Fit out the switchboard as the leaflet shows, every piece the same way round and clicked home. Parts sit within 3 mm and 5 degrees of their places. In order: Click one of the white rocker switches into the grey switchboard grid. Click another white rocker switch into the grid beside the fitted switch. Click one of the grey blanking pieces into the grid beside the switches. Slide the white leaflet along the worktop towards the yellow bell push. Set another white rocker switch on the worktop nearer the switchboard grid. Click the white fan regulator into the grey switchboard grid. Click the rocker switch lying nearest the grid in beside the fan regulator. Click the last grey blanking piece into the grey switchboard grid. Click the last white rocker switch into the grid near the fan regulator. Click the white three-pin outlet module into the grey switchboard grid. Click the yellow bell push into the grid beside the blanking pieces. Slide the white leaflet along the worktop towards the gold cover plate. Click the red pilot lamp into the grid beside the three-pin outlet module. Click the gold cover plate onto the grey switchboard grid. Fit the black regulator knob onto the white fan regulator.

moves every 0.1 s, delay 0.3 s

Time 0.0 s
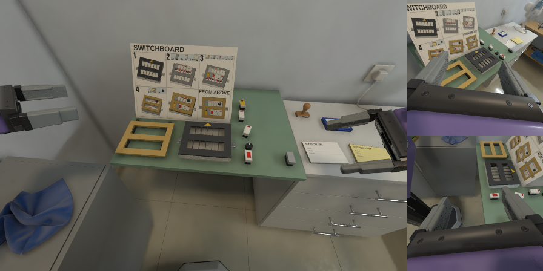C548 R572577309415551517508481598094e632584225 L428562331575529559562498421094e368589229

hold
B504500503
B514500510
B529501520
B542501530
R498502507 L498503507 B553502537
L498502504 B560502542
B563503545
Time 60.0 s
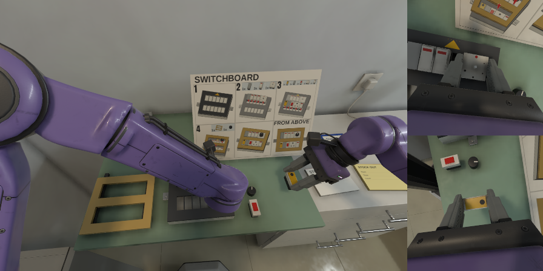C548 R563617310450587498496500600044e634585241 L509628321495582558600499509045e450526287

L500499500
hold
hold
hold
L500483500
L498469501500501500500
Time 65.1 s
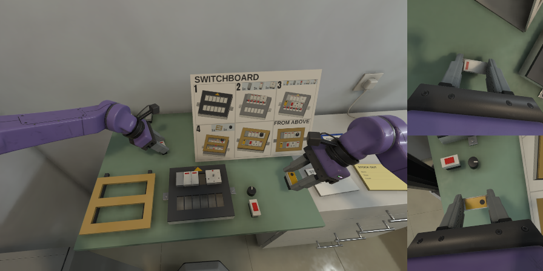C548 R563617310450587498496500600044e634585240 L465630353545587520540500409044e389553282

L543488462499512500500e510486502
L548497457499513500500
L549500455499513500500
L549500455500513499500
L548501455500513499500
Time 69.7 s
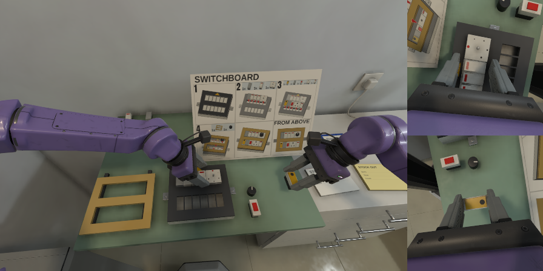C548 R563617310450587498496500600044e634585240 L502624319550587504508500400055e403542288

L469499542500477499500
L470498541500476499495e498493493
L470498541501476500500
L469499541501476500500
L469500541501477500500
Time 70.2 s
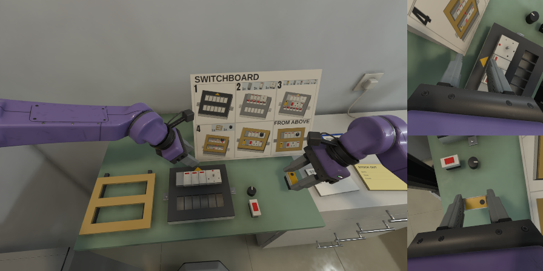C548 R563617310450587498496500600044e634585240 L493619332548586516532500405046e398541284

L468501541501477500500
L469501541501476500500
L469501540501476500500
L469501540501476499500
L468501540501477500500
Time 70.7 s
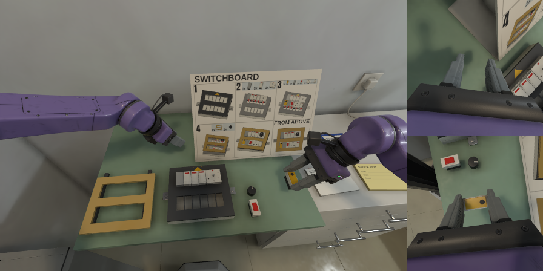C548 R563617310450587498496499600044e634585241 L480619350540586532563500423041e399538283

L468501540501477500500e515496508
L467501540501476500500
L468501539501476500500
L468501539501476500500
L468501539501477500500
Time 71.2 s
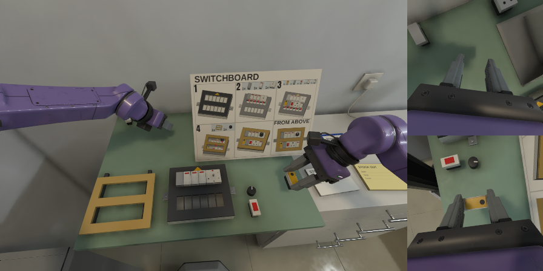C548 R563617310450587498496499600044e634585241 L465619370525585546588499452041e403537285

L468501539501477500500
L468502538501477500500
L470501536501477501500
L479501525501484501500
hold
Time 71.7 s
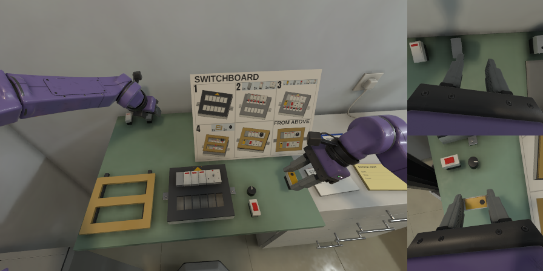C548 R563617310450587498496499600044e634585241 L451620387508585553599499486041e410539290

hold
hold
hold
L500500500
L500509500500499500500
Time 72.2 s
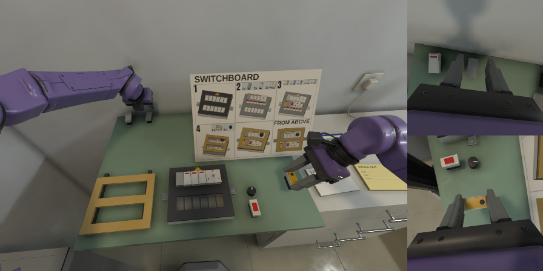C548 R563617310450587498496500600044e634585240 L443620397496584554600500507041e416543295

L499524499
L499533499501498500500
L499531499
L500520500
L501509499500500500500
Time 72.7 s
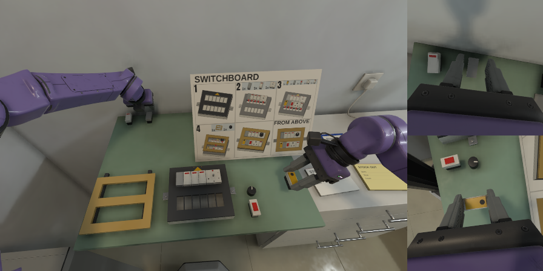C548 R563617310450587498496500600044e634585241 L443623397496584554600500508041e416544296

hold
hold
L500500500500500500460
hold
hold
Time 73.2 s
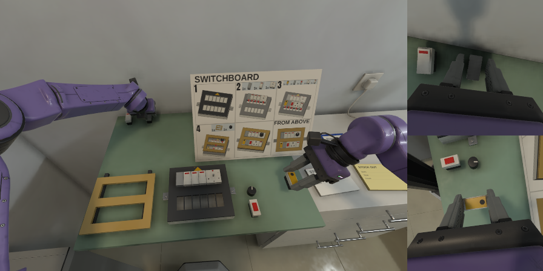C548 R563617310450587498496500600044e634585240 L443632396495584555600500509041e417547297

hold
hold
hold
hold
hold
hold
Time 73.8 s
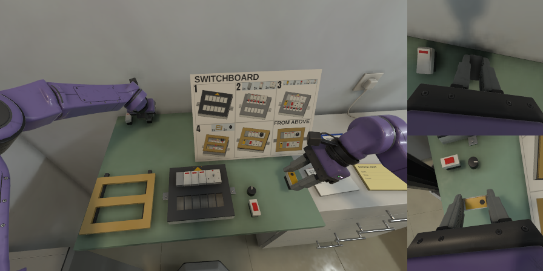C548 R563617310450587498496500600044e634585240 L443632396495584555600500509021e417547297

hold
L500478500e501488495
L501458498
L506448487
L513456473
L521473458
L526488449
L528498444
L529501442499501500500
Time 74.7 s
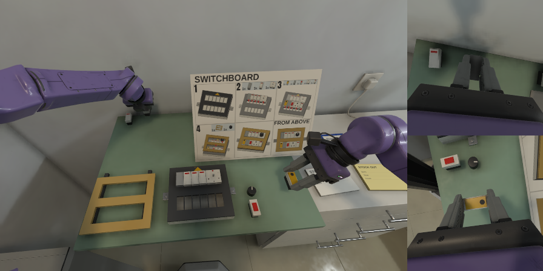C548 R563617310450587498496500600044e634585240 L444619394495583555600500509021e416538292

L529501442e511472476
L529501441
L529501441
L530501441
L530502442
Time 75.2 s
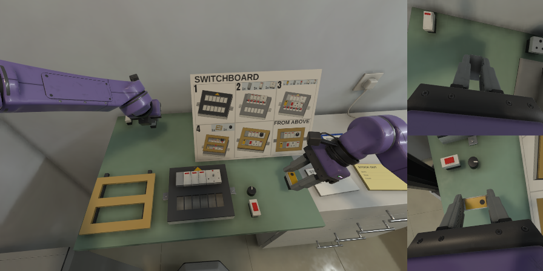C548 R563617310450587498496500600044e634585241 L456614370496583555600500508021e417524281

L529502442e516482479
L529501442e517484479
L529501441e515486481
L530501441499501500500e505494490
L530502442e497500500
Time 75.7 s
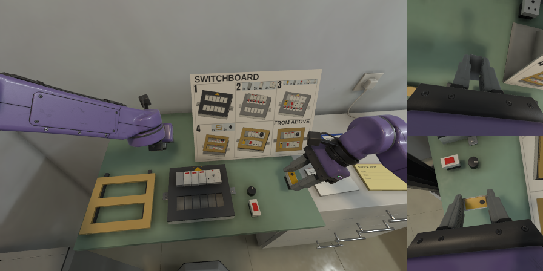C548 R563617310450587498496500600044e634585241 L469614344496583555600500508021e423514271

L529501442e496505508
L529503444e503505510
L526509448
L523517455
L515515471
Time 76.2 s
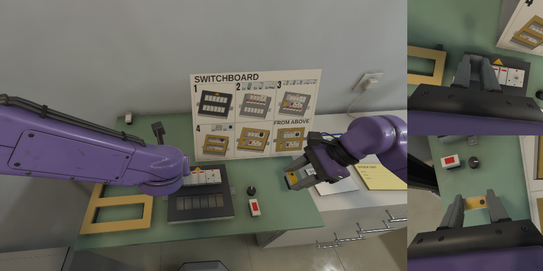C548 R563617310450587498496500600044e634585241 L480614322496583555600500507021e426511267

L508510485
hold
hold
hold
L500505500
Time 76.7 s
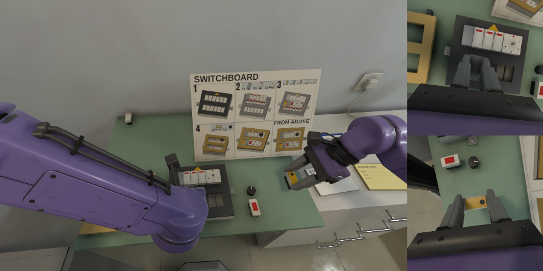C548 R563617310450587498496499600044e633585241 L489618302496584555600500507021e433512270

L501511500
L500514500
L500514500
L500513500
L500513499500501500500
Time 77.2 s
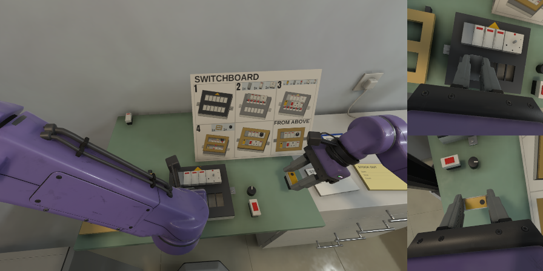C548 R563617310450587498496499600044e634585241 L490620302496584554600500507021e435512271

L500512499
L499513500
L499513500
L499512500
L499511500
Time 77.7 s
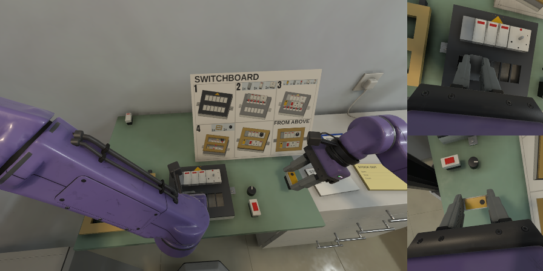C548 R563617310450587498496499600044e634585241 L490625302496584555600500507021e440514274

hold
L499505501
L499502501
hold
L499501501
Le503499499
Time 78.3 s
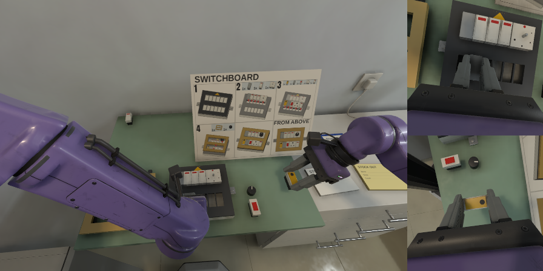C548 R563617310450587498496499600044e634585241 L490628302497583555600500507021e442515276

hold
hold
hold
L500500501500500500500
hold
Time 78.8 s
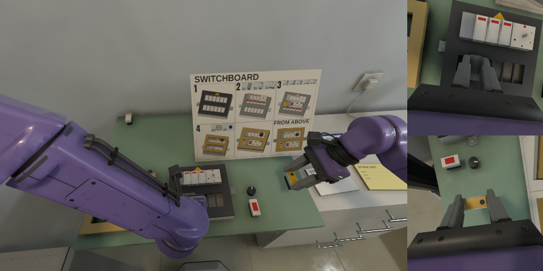C548 R563617310450587498496499600044e634585241 L490628302497584555600500507021e442515276

hold
hold
L500500500
hold
hold
hold
L500500500500500500513
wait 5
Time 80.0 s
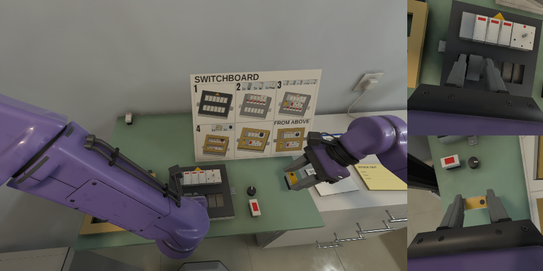C548 R563617310450587498496500600044e634585241 L490628302496584555600500507034e442515275

L500483500
L497469503
L486470518499499500500
L472485534499498500503
L463497548e466504498
L460501553500498500500
L460500553500498500500
